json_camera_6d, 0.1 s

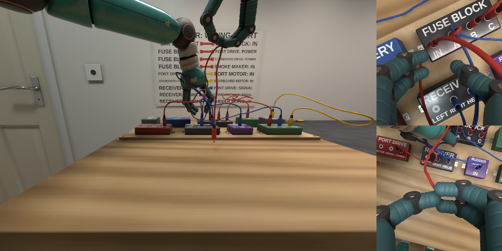R 77 -178 286, -14 79 59, 96 -4 27, 0, tips 0 -7 129, 12 3 130, -12 3 131. L 44 -59 467, 26 82 52, 87 4 -49, 26, tips 0 22 145, 12 -21 147, -12 -20 146. Base. Head 0 13. Camera 125, 0 -98 -22
{"right": {"position": [0.077, -0.178, 0.286], "rotation": [-0.241, -0.607, 0.757, 0.961, -0.039, 0.275], "gripper": 0.000, "thumb": [0.000, -0.007, 0.129], "index": [0.012, 0.003, 0.130], "middle": [-0.012, 0.003, 0.131]}, "left": {"position": [0.044, -0.059, 0.467], "rotation": [0.420, -0.576, 0.702, 0.871, 0.037, -0.490], "gripper": 0.026, "thumb": [0.000, 0.022, 0.145], "index": [0.012, -0.021, 0.147], "middle": [-0.012, -0.020, 0.146]}, "base": [0.000, 0.000, 0.000], "head": [0.000, 0.219]}

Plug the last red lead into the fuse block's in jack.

{"right": {"position": [0.078, -0.178, 0.286], "rotation": [-0.241, -0.607, 0.758, 0.961, -0.039, 0.274], "gripper": 0.000, "thumb": [0.000, -0.003, 0.126], "index": [0.012, 0.000, 0.128], "middle": [-0.012, -0.001, 0.129]}, "left": {"position": [0.037, -0.068, 0.451], "rotation": [0.420, -0.573, 0.703, 0.871, 0.036, -0.491], "gripper": 0.027, "thumb": [0.000, 0.024, 0.146], "index": [0.012, -0.021, 0.147], "middle": [-0.012, -0.020, 0.146]}, "base": [0.000, 0.000, 0.000], "head": [0.000, 0.219]}
